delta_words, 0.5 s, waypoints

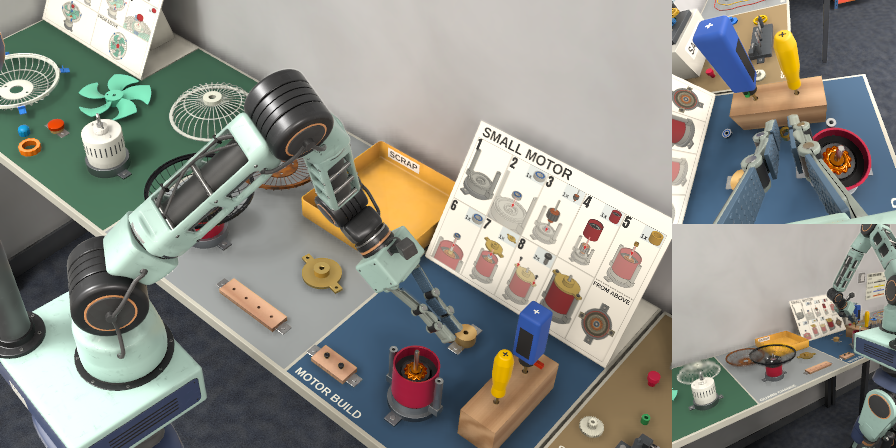R 172 1259 1041, 63 66 -41, -55 0 -84, 13. Base. Camera 1418, -1 70 72, 100 1 0

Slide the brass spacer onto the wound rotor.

R left 56 up 32 near 29 ccw 1 close 13 B500500500
